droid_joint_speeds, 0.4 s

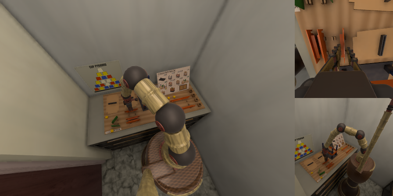R joints -24 35 36 85 0 24 -66, 546 226 82, 0 0 -100, 100 0 0, 20. Torso joints 397. Base. Camera 46 177 1053, 51 -14 -85, -26 -96 0

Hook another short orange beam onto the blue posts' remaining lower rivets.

[0.01, 0.09, 0.02, -0.05, 0.06, -0.07, -0.07, 1.00, 0.000, 0.000, 0.000, 0.000]
